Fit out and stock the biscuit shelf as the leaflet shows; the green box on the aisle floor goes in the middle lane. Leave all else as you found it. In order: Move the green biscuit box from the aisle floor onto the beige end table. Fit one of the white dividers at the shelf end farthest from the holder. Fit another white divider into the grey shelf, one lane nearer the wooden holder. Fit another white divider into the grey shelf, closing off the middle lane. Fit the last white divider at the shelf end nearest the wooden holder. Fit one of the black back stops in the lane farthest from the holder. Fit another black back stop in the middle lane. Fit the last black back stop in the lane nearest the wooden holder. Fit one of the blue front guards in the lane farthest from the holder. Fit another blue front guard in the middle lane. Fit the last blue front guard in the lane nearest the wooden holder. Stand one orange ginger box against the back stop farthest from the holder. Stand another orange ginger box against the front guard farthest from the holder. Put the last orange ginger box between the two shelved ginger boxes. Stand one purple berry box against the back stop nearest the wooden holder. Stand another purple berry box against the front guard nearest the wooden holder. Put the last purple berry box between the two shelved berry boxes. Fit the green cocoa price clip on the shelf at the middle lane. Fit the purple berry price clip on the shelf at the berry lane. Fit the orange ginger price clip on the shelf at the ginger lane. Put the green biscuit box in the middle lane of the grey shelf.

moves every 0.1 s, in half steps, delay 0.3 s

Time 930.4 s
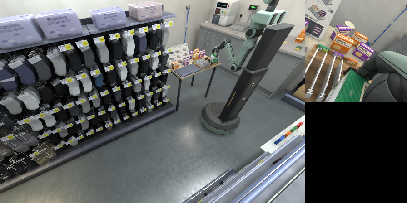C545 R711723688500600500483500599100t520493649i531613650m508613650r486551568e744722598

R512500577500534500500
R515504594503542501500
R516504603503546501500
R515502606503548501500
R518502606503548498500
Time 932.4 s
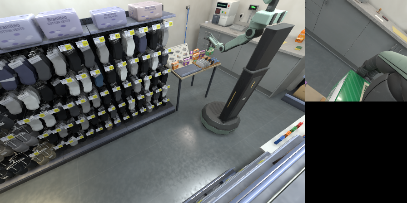C545 R724736768501600503588498548100t520493649i531613650m508613650r486551568e723688666

R499522498
R499516498t499505501i500496500m500498500
Rt499500500i500499500m500499500
R500498500t500499500i500501500m500501500
hold
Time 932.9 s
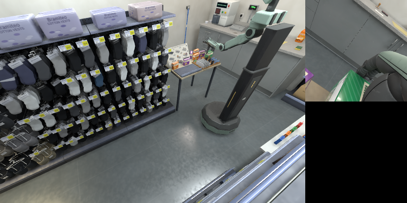C545 R724750769502600503589497545100t520493649i531613651m508613650r486551568e723686668

Rt501501500i500501500m500501500
Rt500501500i500501500m500501500
Rt500498499i500505500m500505500r500500501
Rt500496499i500508500m500511500r500498505
R500492500i500508499m500509500r500499506
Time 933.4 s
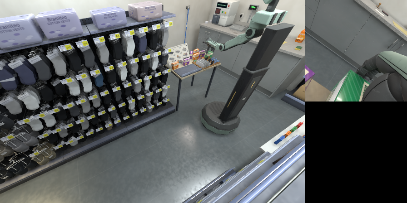C545 R724751769502600503589497545105t520491649i531615650m508615650r486551568e723687668

R500474500r500499506
R501462495500496500500t500507501i500496500m500496499r500499508
R500466481501486497500t500511501i500491500m500491499
R502476468502476496500t500512501i500489500m500489500
R502488457501468495500t499511500i500490500m500489500
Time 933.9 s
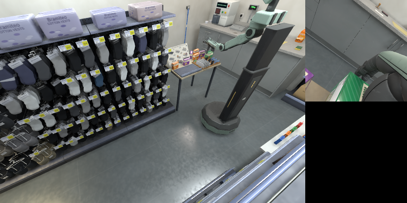C545 R724748769502600504589497545115t520487648i531624649m508625650r486550573e723687667

R502498450502464492500t499510500i500490500m500489500
R504504446504460491500t500511500i500489500m500489500
R504506441504454491500t500511500i500489500m500489500
R504508434504452491500t500511500i500489500m500489500
R502508433504448491500t500510500i500489500m500489500
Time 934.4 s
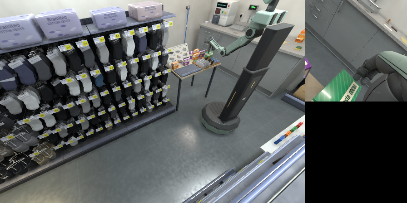C545 R725742761505600506576492565087t519504649i531609650m508611649r486549580e727701653

R497508434504446491500t500509500i500489500m500489500
R493508439504446491500t500509500i500489500m500488500
R486508446504446491500t500509500i500489500m500488500
R477506451504446491500t500509500i500489500m500489500
R471506457504446491500t500510500i500489500m500489500
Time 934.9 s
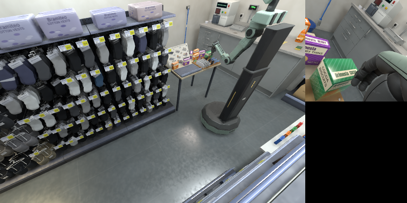C545 R725743744509599514537484591054t519519649i531592650m508593650r486549580e736716627

R464506464504446491500t500511500i500495500m500495500
R459506467504446491500t500506500i500495500m500495500
R456508470504446491500t500504500m500497500
R454508474504446491500t500501499i500498500m500499500
R452506475504444491500t500507498i499497499m500497499r500500499
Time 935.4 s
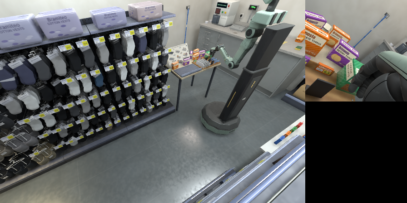C545 R718745731510597523485479597024t519533649i531576650m508577650r486549580e741721610

R451506474504444491500t500501500i500499500m500499500r500499500
R451508474504446491500t500505499i500497499m500497499r500500499
R453508473502446492500t501508498i500496499m500496499r500500496
R453508473502444492500t500499500i500501500m500500501r500500501
R454508474503444489500
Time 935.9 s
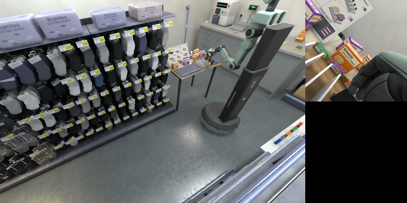C545 R706746724506595531437479575013t520540648i530572649m508573649r486549579e743722605

R453508477503444489500
R452506475502446492500t500498501m500501500
R452506475501446490500
R452506475501444490500
R452508475501444490500
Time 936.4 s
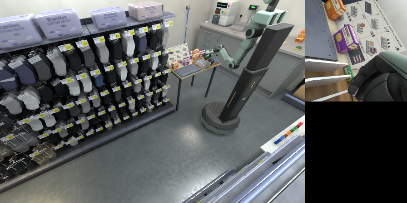C545 R692748717498593536407485532014t519540648i531573649m508573650r486548580e742721610

R454508474503446489500
R455506476503446489500
R459508478502452492500
R470516485500466493500
R483522492500480496500
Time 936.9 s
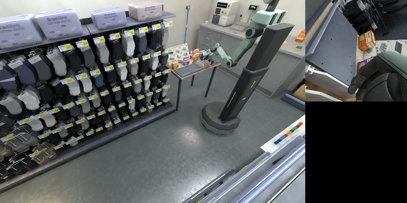C545 R679749709488592536402495481014t520539649i531573650m508573650r486548580e738719619

R492514495499490498500
hold
hold
R499522503
R498542504499502503500t500502500m500498500
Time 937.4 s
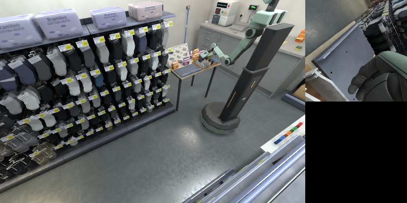C545 R672753706483593534411501454014t520539649i531573650m508573650r486548580e734717625

R498538501t500505500i500496500m500495500
R500524500m500495500
Rt500505500i500496500m500495500
R500502500t500504500i500496500m500495500
Rt500504500i500496500m500495500
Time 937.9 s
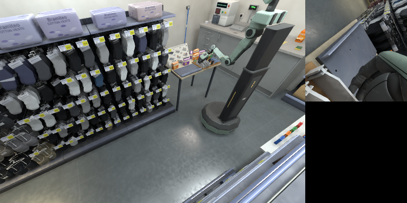C545 R671760706482593533411499455012t520541649i531572650m508571650r486548580e734717625

Rt500499500i500496501m500499500
Ri500495500
Rt500507498i499498499m499496498r500500499
Rt501518494i498495497m499491496r500500497
Rt503526490i498492495m499488494r500500496
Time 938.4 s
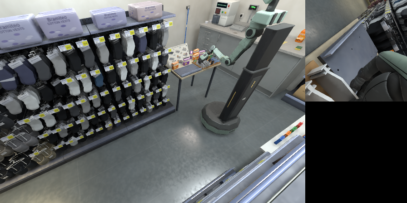C545 R671761706482593533411499455002t520544649i531566650m509566651r486548580e735717624

R500496500t503527489i498489495m499487493
R500480500t503525490r500500496
R497460499
R483446492r500500497
R462442481r500501497
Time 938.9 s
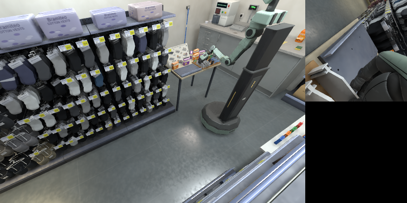C545 R671761706482593533411499455000t520547648i531565649m508565650r486548576e735717624

R428458466
R396482453r500501497
R382498448
R381502446r500501497
R381502446
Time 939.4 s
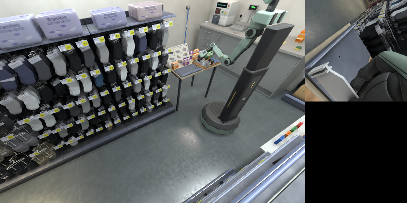C545 R663748702482593533411499455000t520547648i531565649m508565650r486549572e731716625

R381504446
R381504443r500501499
R380504444
R381504446
R381502446
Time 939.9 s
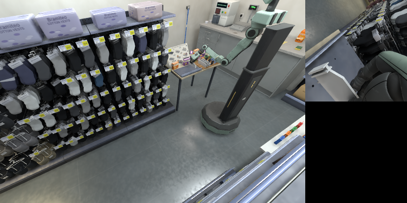C545 R630749687483593533411500455000t520547648i531565649m508565650r486550568e719714623

R382502445
R383506447
R394518452
R412528460
R448530476
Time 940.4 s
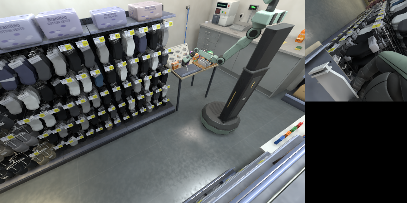C545 R598750672483593533411500455000t520547648i531565649m508565650r486551568e702708623

R480526491
R497516499
hold
hold
hold
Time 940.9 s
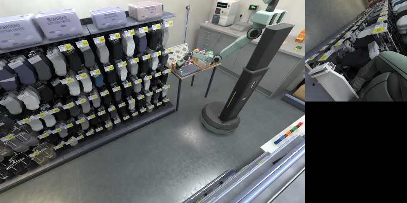C545 R578756663483593533411500455000t520547648i531566649m508565650r486551568e689701622

R500506500501494502500
R501512502501492502500
R501514502501494502500
R500512500
R500512500
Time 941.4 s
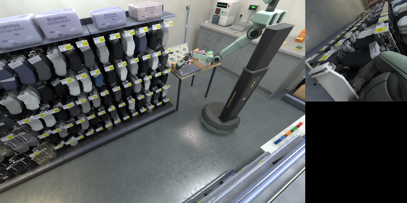C545 R578757663481592533412499453000t520547648i531566649m508565650r486551568e689701623

R502510499
R500506500
R500502500
hold
hold
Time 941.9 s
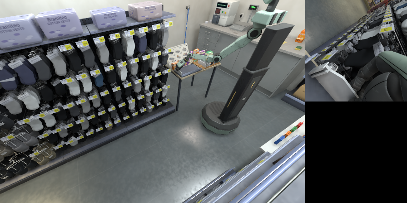C545 R578761664480592533413499451000t520547648i531566649m508565650r486551568e689700623

R500510500t503529487i497486494m498484491
R500520500t506543477i495479490m498477487
R502534499t507546474i495477489m498476485
R503548501m500476485
R503552501t508547473i493479490m499477486
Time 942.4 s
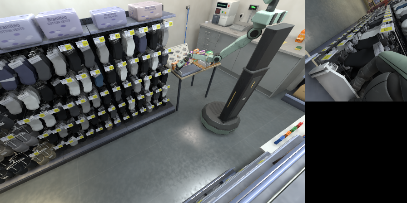C545 R578761664480592533413499451000t519547648i531565649m507565650r486551568e689700623

hold
R499532503499500494500
R501516502t505537482i494484493m499482491
R502508499t501513495i497494497m500494497
R503502501t499500500i499500500m501500500
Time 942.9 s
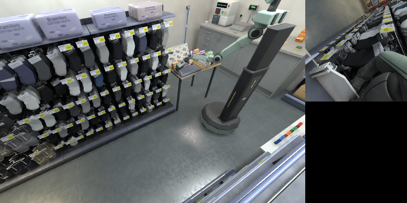C545 R578762663478591534413497451000t519547648i533564649m508564649r486551568e689700623

R501500502i499500500m501500500
Rt499500500i499500500m500500499
Rt499500499i499500499m500501499
Rt500498499i500502499m500503499
Rt500494499i500507499m500507499r500499503
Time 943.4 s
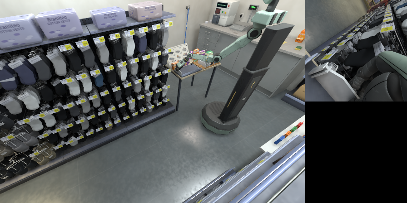C545 R578761663480592534413499451002t519545649i533566650m508566650r486551568e689701623

R500490500t500493500i499508500m500508500r500498507
R500472500t500496501m500505501r500497508
R503444501i499501501m500501501r500498508
R508410502i499499501
R523394512r500500503
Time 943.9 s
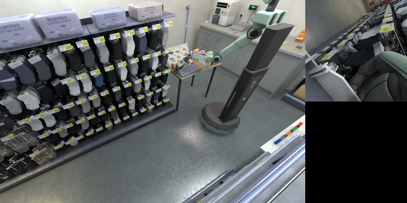C545 R578760664480592533413499451015t519539648i532573649m508573649r486550572e689700623

R552400524r500500502
R581428537
R605466549499502498500
R615498554
R618518555
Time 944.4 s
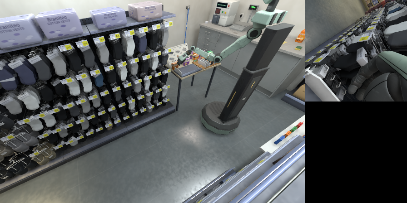C545 R586736667480592534413499451015t519539649i531573650m508573650r486548579e693702624

R617528553
R617530553498502497500
R617530553
R617530553
R617530553
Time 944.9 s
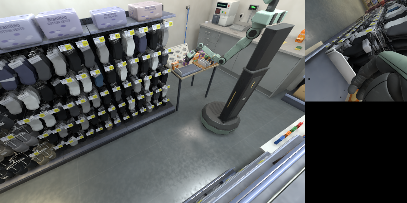C545 R617737681480592533412499452015t519539649i531573650m508573650r486548580e710711625

R615530554499502498500
R615530554
R615530554
R617530553501502497500
R613528551
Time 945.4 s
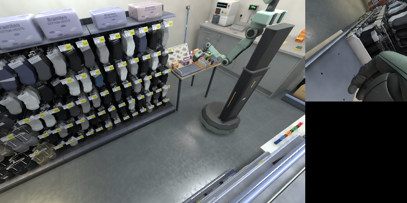C545 R648745696481592533412498453015t519539649i531573650m508573650r486548580e725715625

R597524544
R568518531
R538510519
R515504510
hold
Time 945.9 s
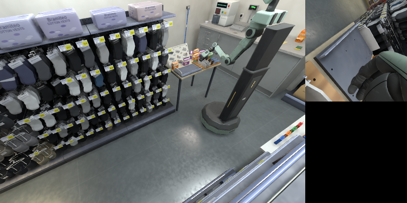C545 R677752709481593533411499453015t519539649i531573650m508573650r486548580e735716627

R500500500499502498500
hold
hold
R499524498
R501544497502500499500t500502500i500498500m500499500
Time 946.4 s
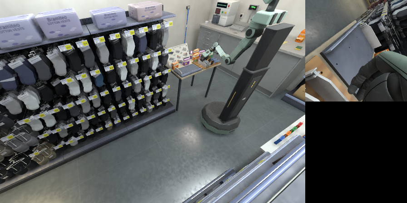C545 R680753711482593533411499454015t519539649i531573650m508573650r486548580e736716629

R501540497t500505500i500495500m500496500
R500524500t500505500i500495500
R500512500t500505500i500494500m500495500
Rt500505500i500494500m500495500
Rt500505500i500494500m500495500
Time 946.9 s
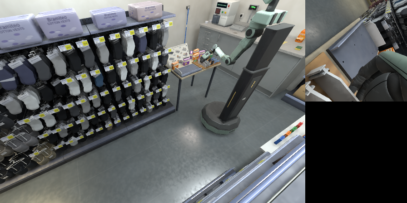C545 R680760710483593533411500454010t519542649i531570650m508571650r486548580e737716627

Rt500500499i500499500m500495500
Rt501506498i499496498m500498499
Rt502516494i498492496m500495496r500501497
R500498500t503526490i497488495m499492494r500500496
R500482500t503527489i497487495m499490494
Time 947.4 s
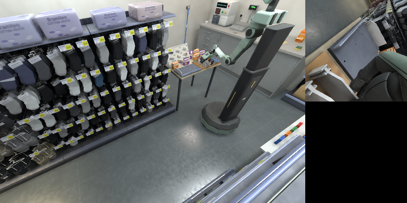C545 R680761710483593534411500454002t519544649i531566651m508565650r486548580e737716627

R497468499t503525490m499490495r500500497
R480466498r500500497
R458474493r500500497
R424486487r500501497
R395494482r500501497
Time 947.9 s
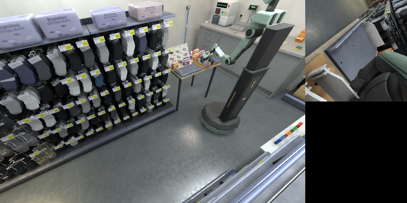C545 R680757710483593534411500454000t519547648i531565650m508565649r486548575e737716627

R380498477
R378500473r500501497
R380498468
R383500459
R385498450r500501498
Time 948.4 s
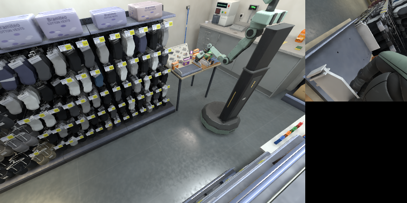C545 R655754706484593533411501454000t519547648i531565650m508566649r486549571e728715629

R390500443
R396498432
R403500425
R414502428
R427506437
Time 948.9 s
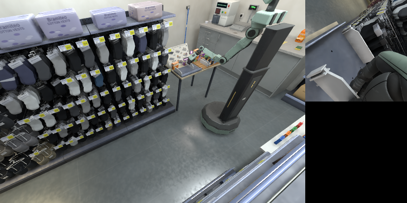C545 R623754693484593533411501454000t519547648i531565650m508566649r486551567e715711629

R453512458
R479516480
R494512494
hold
hold
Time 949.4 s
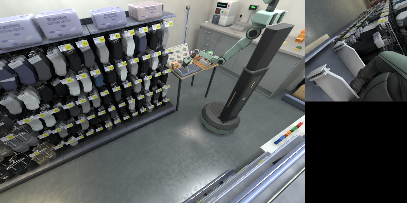C545 R604756677484593534411501454000t519547648i531565650m508566649r486551567e707710624

hold
R498504501495500503500
R498508501490502506500
R501510502
R501512502
